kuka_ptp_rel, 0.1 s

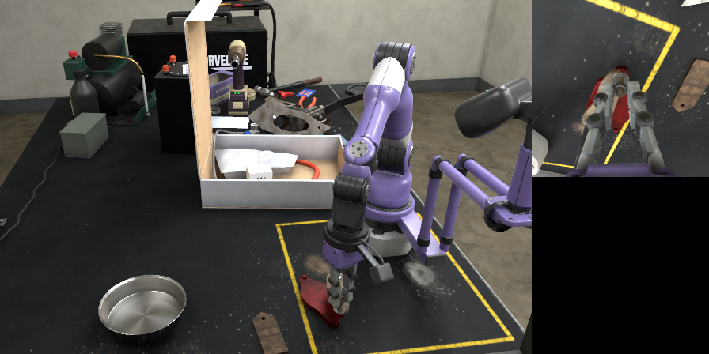R joints -57 18 111 0 52 125, 168 254 75, 0 0 -100, 93 36 0, 13. Camera 385 883 658, -12 -87 -48, -99 14 0

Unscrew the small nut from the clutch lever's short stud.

PTP_REL {A1 -0.02, A2 -0.07, A3 0.09, A4 0.03, A5 -0.09, A6 -12.76}
GRIP(10.3)
